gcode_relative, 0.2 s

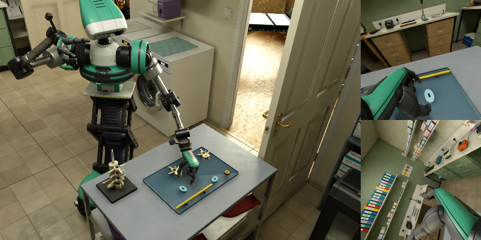R 512 45 701, 27 96 10, 94 -24 -24, 96, tips 15 -12 123, 21 106 124, 4 106 125, -13 107 122, -28 104 102. L 550 499 69, 33 -24 -91, -59 -81 0, 40, tips 15 -9 124, 15 -85 125, 7 -44 74, -10 -40 66, -22 -39 59. Base. Camera 1694 485 1190, -83 -2 -56, -5 100 5

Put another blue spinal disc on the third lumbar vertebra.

T2 G91 G1 X5.0 Y-1.3 Z-11.3 A0.0 B0.0 C0.0 S40.7
